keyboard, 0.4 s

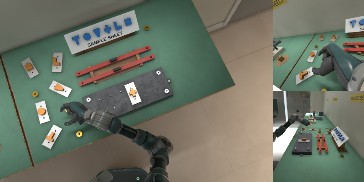R -340 1359 259, -74 61 -29, -37 -1 93, 35, tips 15 12 124, 15 81 126, 6 44 74, -10 40 66, -22 39 59. Base. Camera 1485, 0 96 27, 100 0 0

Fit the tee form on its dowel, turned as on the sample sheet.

B -27 77 0.0
